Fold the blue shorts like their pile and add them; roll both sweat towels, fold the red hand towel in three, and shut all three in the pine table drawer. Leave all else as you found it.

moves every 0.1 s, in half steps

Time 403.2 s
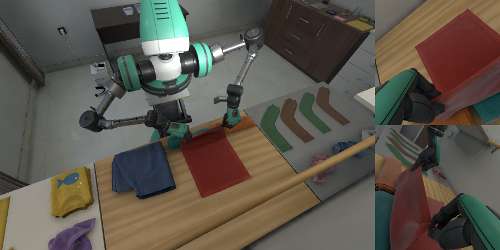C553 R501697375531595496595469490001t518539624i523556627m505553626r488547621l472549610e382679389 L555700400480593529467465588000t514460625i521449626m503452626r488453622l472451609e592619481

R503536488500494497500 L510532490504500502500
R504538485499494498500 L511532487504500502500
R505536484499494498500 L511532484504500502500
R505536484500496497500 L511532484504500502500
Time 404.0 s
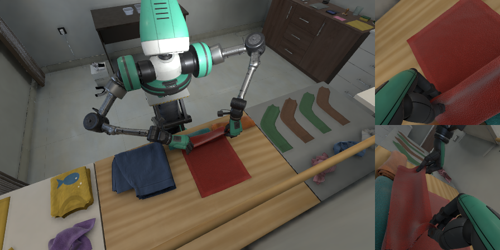C553 R503711369534594499594466497001t519539624i523556627m505553626r488547621l472549610e384684391 L559713395477591536469458585000t514460625i521449626m503452626r488453622l472451609e591620468

R508532477500494497500 L515528479506500501500
R507530475499492498500 L515526479505500504500
R507530472499492498500 L515526477505500504500
R507528472499494498500 L517526475506500501500
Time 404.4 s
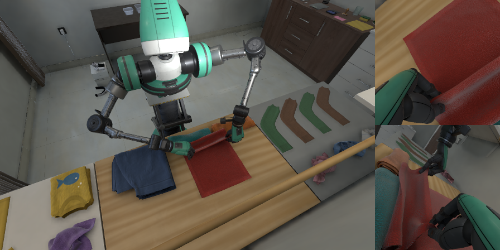C553 R505719364536593502593464503001t519539624i523557627m505553626r488547621l472549610e388687391 L562720389476588540470454583000t514460625i521449626m503452626r488453622l472451609e590622461

R507528472499494498500 L517524475506500501500
R507528472499494498500 L517522475507500502500
R507526470499494498500 L517522475
R506522471499494498500 L517520475504498502500
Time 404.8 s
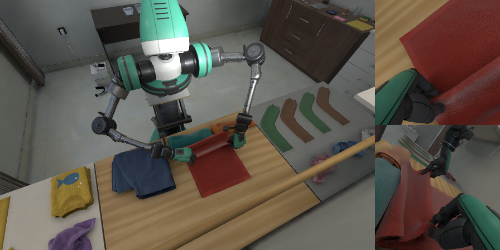C553 R507725358538592503592462507000t519539624i523557627m505553626r488547621l472549610e393690390 L565725384475586544471450581000t514460625i521449626m503452626r488453622l472451609e588626453

R505518474 L515516479504498502500
R503514480500498500500 L511510484504500502500
R502510486500498500500 L509506488
R498504491
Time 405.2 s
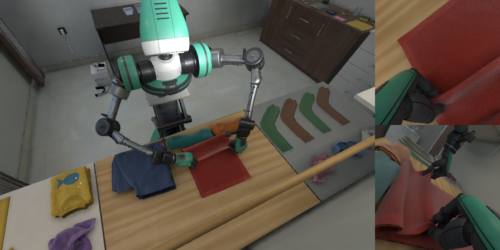C553 R509728354539592504591461509000t519539624i523557627m505553626r488547621l472549610e397692390 L566728380473584546471447580000t514460625i521449626m503452626r488453622l472451609e587629449

hold
hold
R497488500 L502490503
R496476501500502503500 L501480504499500498500
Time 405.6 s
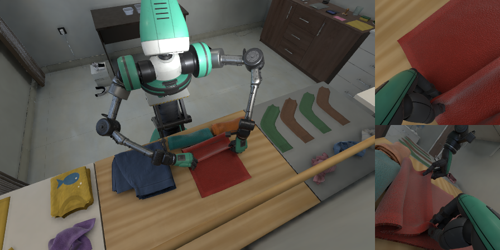C553 R509728354539592504591461509000t519539624i523557627m505553626r488547621l472549610e397692390 L566727380473585546471447580000t514460625i521449626m503452626r488453622l472451609e587629449

R495462504498504504500e486476488 L499468506496500498500
R496452508498506504500 L496460508495500496500
R496446508500506503500 L494456512493500498500
R496446511501506504500 L492454513493500498500
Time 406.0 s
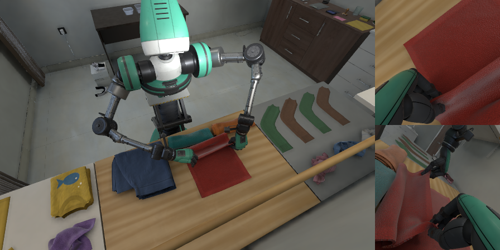C553 R509719356538593502592462506000t519539624i523557627m505553626r488547621l472549610e394688388 L565720381475587543470451582000t514460625i521449626m503452626r488453622l472451609e588624453

R494448512499506506500 L495456514
R495448514499506506500 L493458515496500498500
R495446516501506504500 L493458518496500498500
R493444520501508504500 L493456518496500498500
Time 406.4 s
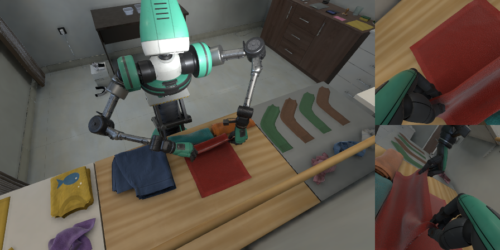C553 R508710358535594501594465503000t519539624i523557627m505553626r488547621l472549610e392683386 L564713383476589540469454583000t514460625i521449626m503452626r488453622l472451609e589620459

R491444522499508506500 L493458520497500500500
R489446523499506506500 L491460522497500500500
R492450526500504507500 L491462524497500500500
R491456529500506507500 L489462526496500498500
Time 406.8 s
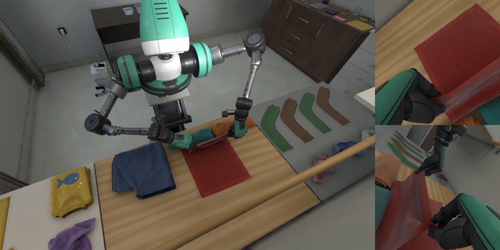C553 R506697363531595499595469498000t518539624i523557627m505553626r488547621l472549610e390679385 L562703388477590537469457585000t514460625i521449626m503452626r488453622l472451609e590618467

R490462530501506504500 L490466527496500498500
R488468531501506504500 L489468528497500500500
R487476537500508507500e490480497 L485470531497502500500
R485482541500510510500e492478496 L486472535497502500500
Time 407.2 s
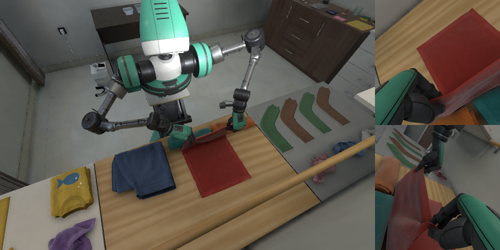C553 R503691370527596498596473492000t518539624i523557627m505553626r488547621l472549610e388675384 L559697394478591535468460586000t514460625i521449626m503452626r488453622l472451609e591617475

R483486545501510512500 L486474538497500500500
R484488549503508510500 L485476541497500500500
R484490549503508510500 L484482542
R483494547502508509500 L484488539
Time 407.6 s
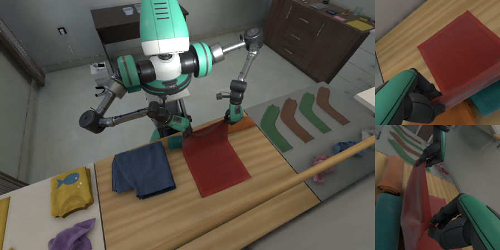C553 R500688380519598497597480485000t518539624i523556627m505553626r488547621l472549610e387672384 L556692402479592532468462587000t514460625i521449626m503452626r488453622l472451609e592620485

R483504545500508507500 L486498538
R485516541502506506500 L486506535503500500500
R487524537 L488514531
R488526531501502504500 L492516526504500502500
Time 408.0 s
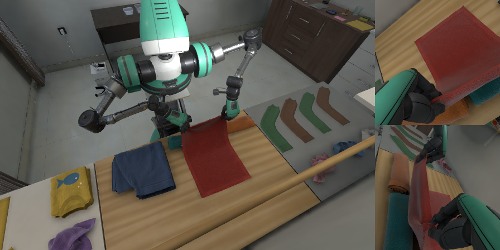C553 R497691389516599497597484481000t518539624i523556627m505552626r488547621l472549610e385673385 L553693410478592533468461587000t514460625i521449626m503452626r488453622l472451609e594625491

R492522523 L494514519
R493516515500502503500 L497510512503500500500
R496510508 L498506507
L500502503
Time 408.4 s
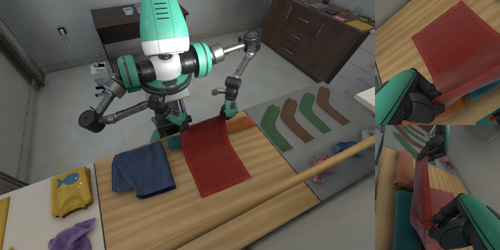C553 R495695392514599497597486479000t518539624i523556627m505552626r488547621l472549610e384674386 L552695413478591535468460586000t514460625i521449626m503452626r488453622l472451609e594628493

hold
hold
L500500500
R499508498 L500508500
R499516498500498500500 L500516500
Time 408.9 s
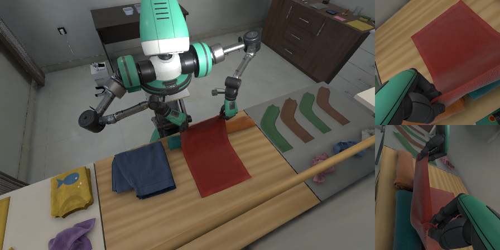C553 R495695392514599497597486480000t518539624i523556627m505552626r488547621l472549610e384674386 L552696413478591535468459586000t514460625i521449626m503452626r488453622l472451609e594628492

R500526497 L500524500503500500500
R501532494499498498500 L500528497
R501534492500498497500 L501532494
R503532490500498497500 L502530493501500502500
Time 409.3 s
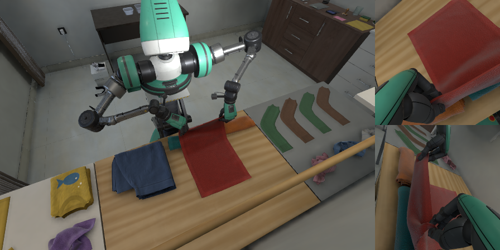C553 R496702391515599497597485481000t518539624i523556627m505552626r488547621l472549610e382676388 L552702412477590536468458585000t514460625i521449626m503452626r488453622l472451609e594627490

R505528486499496496500 L506528491503500500500
R506526481498496494500 L507526485503500500500
R507526475500496493500 L507524480503500500500
R509524471500496493500 L509522476
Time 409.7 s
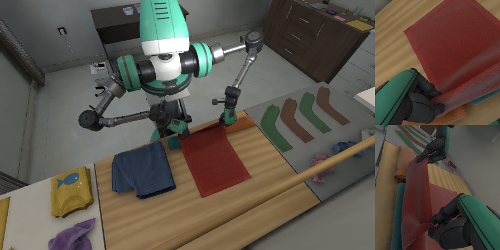C553 R497708387519598497597481484000t518539624i523556627m505553626r488547621l472549610e381678390 L553708409477589538469456584000t514460625i521449626m503452626r488453622l472451609e594624483

R509520471498494494500 L510520473501500502500
R510518470498494494500 L510518473501500502500
R510514470500494493500 L511516474501500502500
R509512468500494493500 L513512473
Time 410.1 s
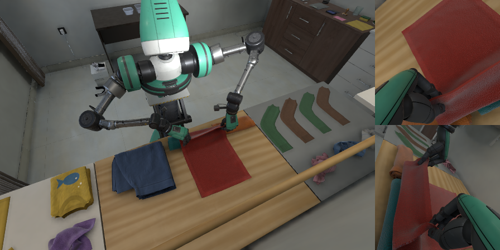C553 R499712381523597497596476488000t518539624i523556627m505553626r488547621l472549610e381679390 L555712404476589540469454583000t514460625i521449626m503452626r488453622l472451609e593622476

R511512467499494496500 L513510471500500500500
R511512467499494496500 L513510471503500500500
R511510467498494494500 L513510471
R511510467498494494500e510498493 L513510471
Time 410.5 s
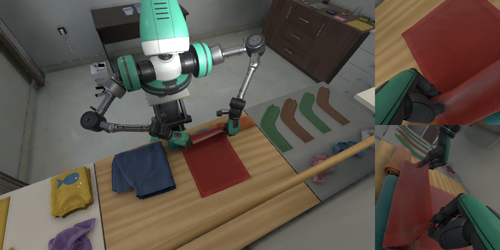C553 R502714374527596498596473493000t518539624i523556627m505553626r488547621l472549610e383680390 L558714398476588541470453583000t514460625i521449626m503452626r488453622l472451609e591621469

R511512467499494496500 L513512473
R509514468499494496500 L512514476501500502500
R509516468499494496500 L513514473
R509516468500494493500 L513514473503500500500
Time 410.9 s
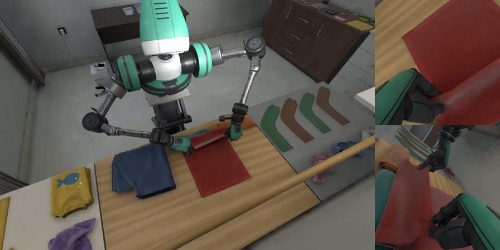C553 R504717368531595499595469498000t518539624i523557627m505553626r488547621l472549610e385681388 L560717392475587542470452583000t514460625i521449626m503452626r488453622l472451609e590622463

R509518468500494493500 L513516473
R509518471499494496500 L511518474503500500500
R509518471499492496500 L512518476
R507520472499492496500 L513518478501500502500
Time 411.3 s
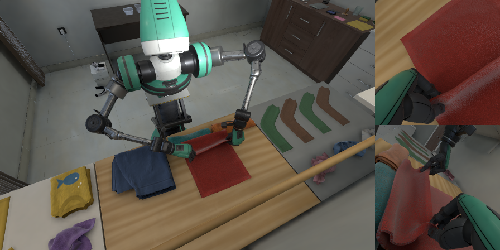C553 R506721361535594501594465503000t519539624i523557627m505553626r488547621l472549610e389683387 L562721386475586544470450581000t514460625i521449626m503452626r488453622l472451609e589624456

R508522474499492496500 L513520478503500500500
R508522474500494497500 L512522479503500500500
R507522475500494497500 L510520480503500500500
R506518481500494497500 L510516483503500500500
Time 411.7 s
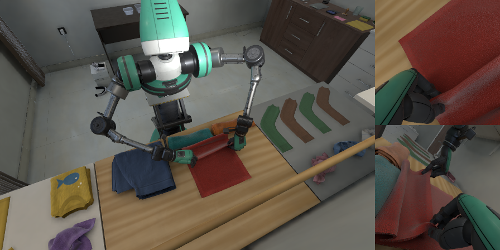C553 R509725356537593503592462507000t519540624i523557627m505553626r488547621l472549610e394687387 L564725382474585546471448580000t514460625i521449626m503452626r488453622l472451609e588627451

R502514486500494497500 L509514488
R500510490 L507510492501498502500
R499506496
R499502498 L503500500500500500500
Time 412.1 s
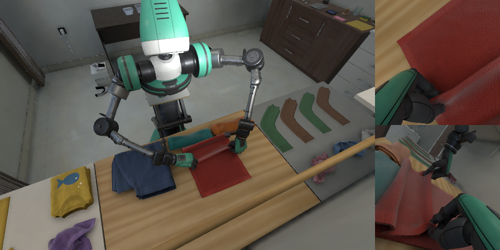C553 R509728354539592505592461510000t519540624i523557627m505553626r488547621l472549610e396688387 L565727379473584546471447580000t514460625i521449626m503452626r488453622l472451609e587629448

hold
hold
R501498494 L503498498
R503498488 L505498494
R505500484 L508498491
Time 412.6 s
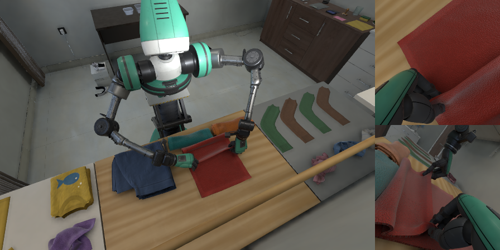C553 R510728353539592504592461510000t519540624i523557627m505553626r488547621l472549610e397689387 L566727379474585546471447580000t514460625i521449626m503452626r488453622l472451609e587629447

R505500484 L508500491
R504500485 L508500491
R504498485 L507498492
L504498495
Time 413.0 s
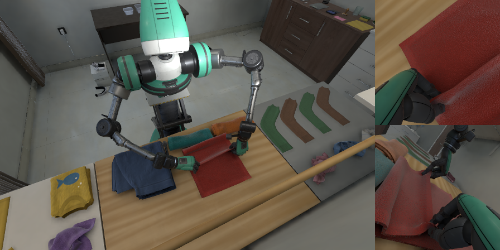C553 R511728349539592504592461510000t519540624i523557627m505553626r488547621l472549610e400689386 L567727376474585546471447580000t514460625i521449626m503452626r488453622l472451609e586630446

hold
R497500500
hold
R498498501 L502496503
R497484502 L499482506
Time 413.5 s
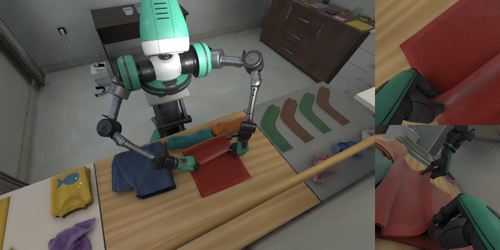C553 R511727349539592504592461510000t519540624i523557627m505553626r488547621l472549610e400689386 L567727376474585546471447580000t514460625i521449626m503452626r488453622l472451609e586630446

R495470506e487482492 L497468510
R494466512 L495466514497500500500
R492472516 L495472516
R491482519 L494482522
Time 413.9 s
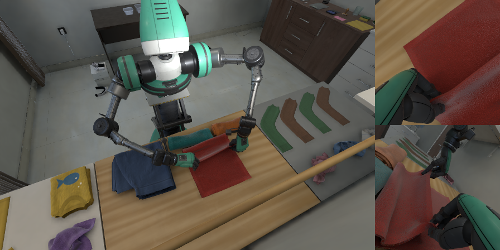C553 R510721352539592504592461510000t519540624i523557627m505553626r488547621l472549610e397686385 L565721378474585545471448581000t514460625i521449626m503452626r488453622l472451609e587627450

R490492520 L493492525
R491500522 L493500525
R491504519 L493502520
R493510510 L497510512503500500500
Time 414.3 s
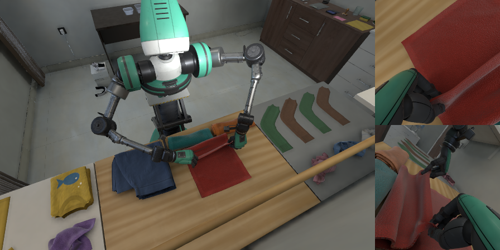C553 R509722355539592504592461510000t519540624i523557627m505553626r488547621l472549610e394686386 L564721383474585545471448580000t514460625i521449626m503452626r488453622l472451609e588626453

R497518502 L502518503
R501528492 L506528495504500502500
R504532485 L507532490504500502500
R502522489 L507524492503500500500
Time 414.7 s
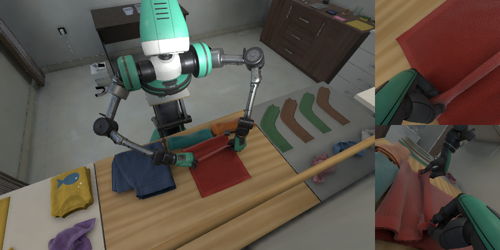C553 R510727353539592505592461510000t519540624i523557627m505553626r488547621l472549610e396688387 L565727381473584548471446579000t514460625i521449626m503452626r488453622l472451609e588628450

hold
hold
R496500501
L501498502
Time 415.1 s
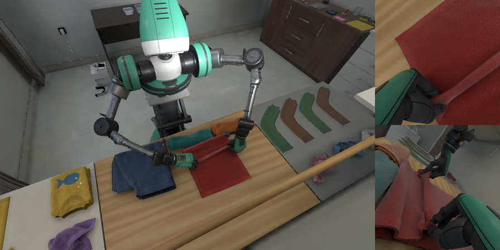C553 R510728354539592504591461510000t519540624i523557627m505553626r488547621l472549610e396688387 L565727381473584548471446579000t514460625i521449626m503452626r488453622l472451609e587629449

R502502489 L504500492
R510500473 L511502474497500500500
R512502466 L514506465
R511510472 L511512472499500498500
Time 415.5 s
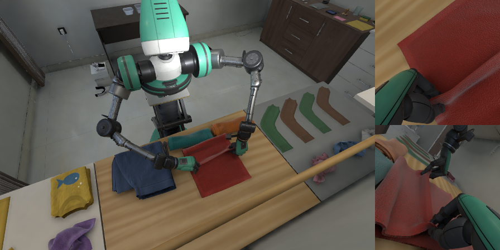C553 R512728348539592505592461510000t519540624i523557627m505553626r488547621l472549610e400689386 L567729376473584547471447579000t514460625i521449626m503452626r488453622l472451609e586631446

R507514482 L507514482
R501512492 L506512491
R500508497 L503508498
R499504498
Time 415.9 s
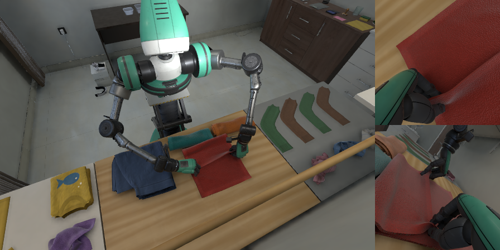C553 R512730347539592505592461510000t519540624i523557627m505553626r488547621l472549610e403690386 L567731374474584547471447580000t514460625i521449626m503452626r488453622l472451609e585633443

L501500502
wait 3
R499502498 L502502499
R500502493 L504502495
R503502488 L504500489
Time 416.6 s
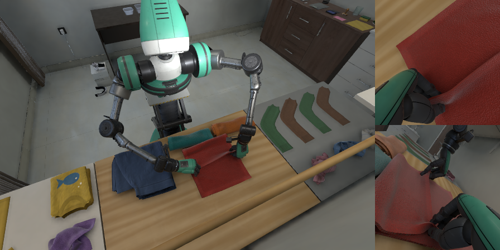C553 R512730346539592505592461510000t519540624i523557627m505553626r488547621l472549610e403690385 L567731374474585547471447580000t514460625i521449626m503452626r488453622l472451609e585633443

R504502482 L507500485
R507502480 L509502481
R508502477 L509502478
R508502477 L509500478
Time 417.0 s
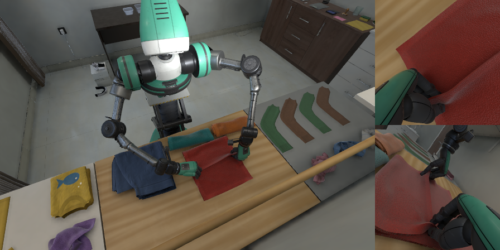C553 R514730343539592505592461510000t519540624i523557627m505553626r488547621l472549610e407690384 L569731370474584547471447579000t514460625i521449626m503452626r488453622l472451609e584635440

R508502477 L509500478
R506502478 L509500478
R506502478e518492491 L509500478
R506502478e518492491 L507500480
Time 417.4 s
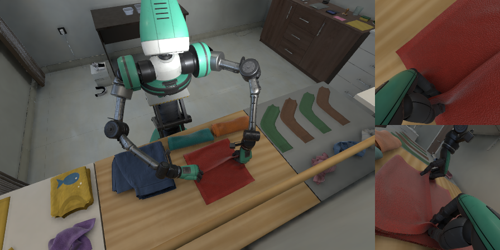C553 R516730338539592505591461510000t519540624i523557627m505553626r488547621l472549610e411689383 L570731366474584547471447579000t514460625i521449626m503452626r488453622l472451609e582637437

R505502479e517494493 L507500482
R505502484 L506500488
R503504490498500501500 L505500494
R499502496 L503500498
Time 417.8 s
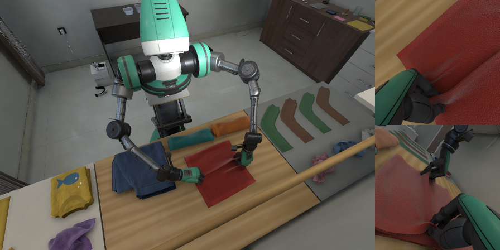C553 R517730335539592505591461510000t519540624i523557627m505553626r488547621l472549610e414688382 L571731363474584547471447579000t514460625i521449626m503452626r488453622l472451609e581638435

hold
hold
R497494500 L500492500
R497484502 L500480503
R495470506498502501500 L499468506497500500500
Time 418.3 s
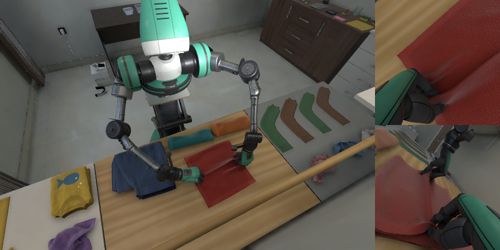C553 R517729335539592504592461510000t519540624i523557627m505553626r488547621l472549610e413688382 L571729363474584547471447580000t514460625i521449626m503452626r488453622l472451609e581637436

R493460510500504503500 L496460508
R493454515500504503500 L494456512e505468516
R492456516 L493458515
R493460518501504502500 L493460518497500500500
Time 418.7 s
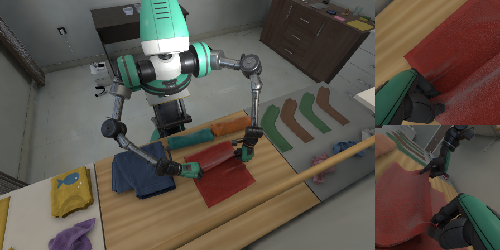C553 R515720338537593503592462508000t519540624i523557627m505553626r488547621l472549610e408684381 L570721365474585545470448580000t514460625i521449626m503452626r488453622l472451609e582631440

R491464519500504503500 L493462518
R491462522500504503500 L493460520497500500500
R490462527501504504500 L491462524497500500500
R490464530501504504500 L489464528
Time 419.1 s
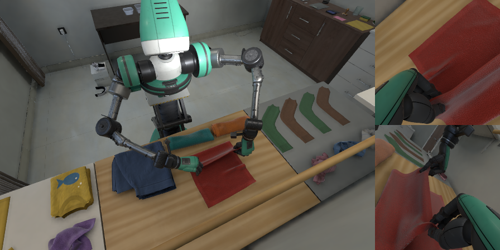C553 R514713342535594502593465505000t519540624i523557627m505553626r488547621l472549610e403681381 L569714369475587543470450582000t514460625i521449626m503452626r488453622l472451609e584626446

R490466530499504506500 L488464531497500500500
R488468531499504506500e474476495 L488466531497500500500
R487470532501504504500 L488470531496500498500
R487474532501506504500 L488474531
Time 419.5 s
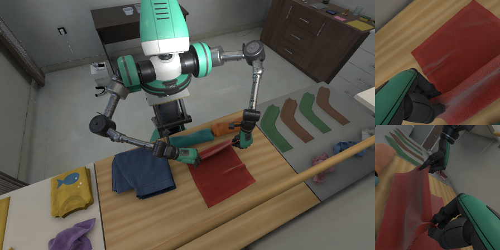C553 R511706349532595500595468502000t519539624i523557627m505553626r488547621l472549610e397677380 L566707375475588541469453583000t514460625i521449626m503452626r488453622l472451609e587621454

R488474534502506506500 L488474531497502500500
R487476537500506507500 L486478535497502500500
R487478537499506506500 L487480537497500500500
R487480539501506504500 L486480535497500500500
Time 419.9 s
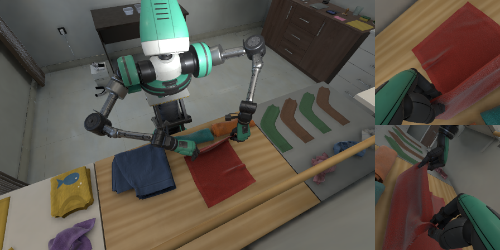C553 R509701356528596499596472497000t519539624i523557627m505553626r488547621l472549610e393673381 L563702382476589539469455584000t514460625i521449626m503452626r488453622l472451609e589619462

R487482539502506506500 L486482535496500498500
R485486541500506507500 L486488538
R485492541499506506500 L486492538499500498500
R485498543501506504500 L486498538
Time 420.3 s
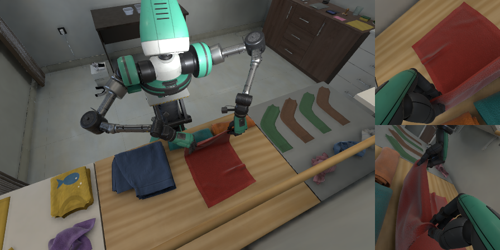C553 R506699365524597497597475492000t518539624i523557627m505553626r488547621l472549610e389671382 L561700390477590537468458585000t514460625i521449626m503452626r488453622l472451609e590618470

R484506546502506506500 L484504539
R484512542502506506500e483494507 L486510538
R488516534501506504500e486496508 L488514531
R493524520e492504506 L494524519
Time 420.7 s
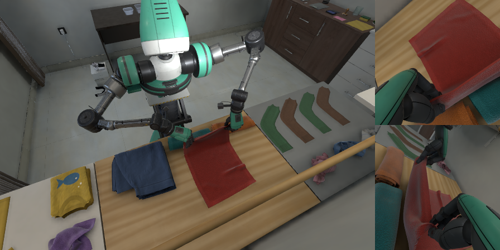C553 R503701373521598497597479487000t518539624i523557627m505553626r488547621l472549610e386671384 L558701398477590537468458585000t514460625i521449626m503452626r488453622l472451609e592619476

R496536508e495512506 L500534507e500504493
R499540498e498514507 L500540500504500502500
R502536493499498498500 L502536493
R505532484499496496500 L507530485503500500500
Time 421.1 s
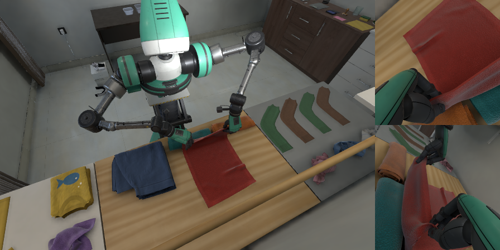C553 R502709374521598497597479488000t518539624i523557627m505553626r488547621l472549610e385673385 L557709398477589538469456584000t514460625i521449626m503452626r488453622l472451609e592620473

R509524471500494493500 L511524474504500502500
R513518461498492491500 L514518465
R514518455498492491500 L516518461504500502500
R514518458500492493500 L516516461
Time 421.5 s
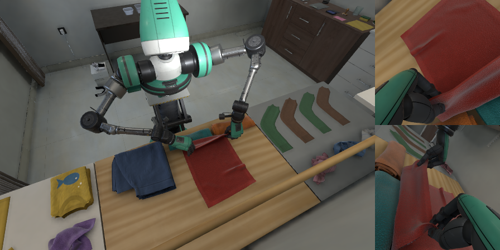C553 R505713366527596498596473493000t518539624i523557627m505553626r488547621l472549610e387675385 L560714391476588541469453583000t514460625i521449626m503452626r488453622l472451609e590621464

R513518461500490493500 L517516465503500500500
R512516462500490493500 L513516468
R512516462500492493500 L513516468501500502500
R512518462500492493500 L513516468501500502500
